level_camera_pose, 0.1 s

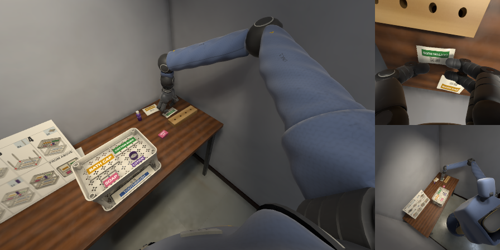R -138 653 777, -9 97 21, -67 9 -74, 32, tips 0 -28 158, 15 26 160, -15 27 160. Base. Head -15 47. Camera 710, 0 73 68, 100 0 0
R465663444491597521433509426032t500500500i500500500m500500500 B500500500 E500500

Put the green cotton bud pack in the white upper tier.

R467670447499600503434501425032t500500501 E501500
